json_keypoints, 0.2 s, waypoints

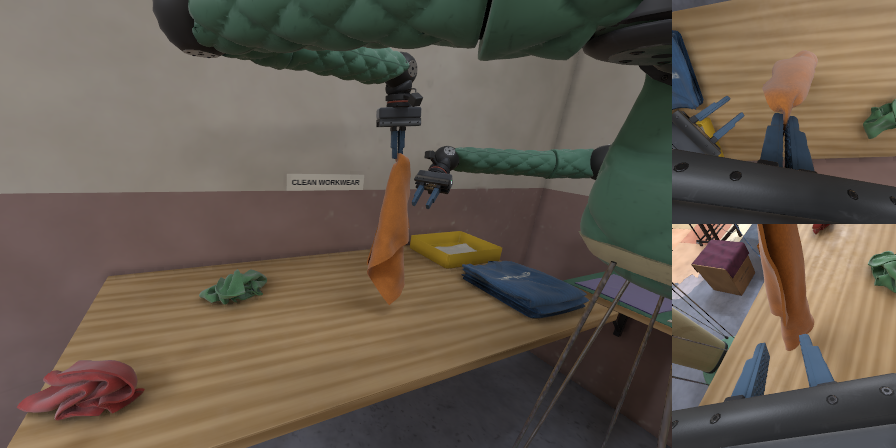R 665 -12 346, -36 68 -64, 88 48 2, 36. L 637 123 493, -3 -9 -100, 34 93 -9, 5. Base. Camera -72 625 531, 87 -40 -28, -40 -91 7
{"right": {"points": [708.0, -93.3, 423.0, 640.9, -25.4, 345.2, 689.7, 1.4, 346.4]}, "left": {"points": [641.5, 133.5, 612.9, 641.6, 134.4, 492.3, 633.1, 111.4, 494.7]}, "base": [0.0, 0.0, 0.000]}

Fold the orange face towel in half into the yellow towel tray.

{"right": {"points": [694.5, -97.3, 409.1, 633.9, -17.9, 337.5, 682.5, 2.5, 338.3]}, "left": {"points": [641.9, 133.6, 613.0, 641.6, 133.6, 492.4, 633.7, 112.4, 494.6]}, "base": [0.0, 0.2, 0.000]}
